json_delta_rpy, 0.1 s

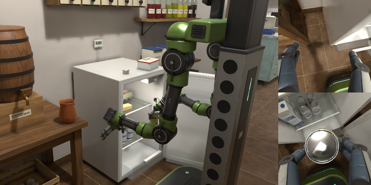R 503 -201 534, 42 -13 -90, -30 -95 0, 56, tips 0 -40 145, 12 33 147, -12 32 146. L 547 181 521, 48 -14 -87, -27 -96 0, 126, tips 0 75 145, 12 -74 147, -12 -74 147. Camera -507 1173 1325, 61 -72 -33, -75 -66 4

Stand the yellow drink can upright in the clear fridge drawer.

{"right": {"position": {"x": 0.4, "y": 0.2, "z": -8.4}, "grip": 0.33}, "left": {"position": {"x": -0.3, "y": -0.1, "z": -8.6}}}
